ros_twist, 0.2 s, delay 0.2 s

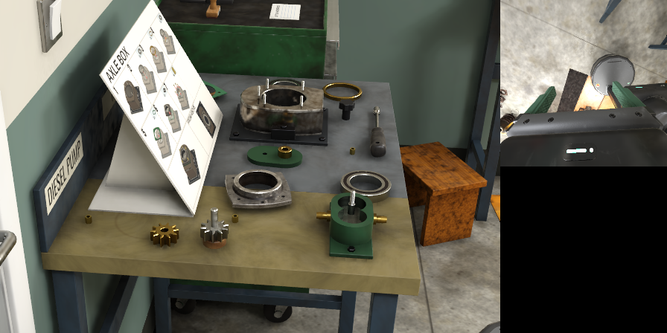R 343 347 1111, 0 0 -100, 0 -100 0, 110. Base. Camera 1285 984 1608, -34 -81 -48, -92 38 2

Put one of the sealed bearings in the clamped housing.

twist: {linear: {x: 0.000, y: 0.006, z: -0.002}, angular: {x: 0.00, y: 0.00, z: 0.00}}
gripper: {position: 0.110}
cmd_vel: {linear: {x: 0.008, y: -0.035}, angular: {z: -0.03}}
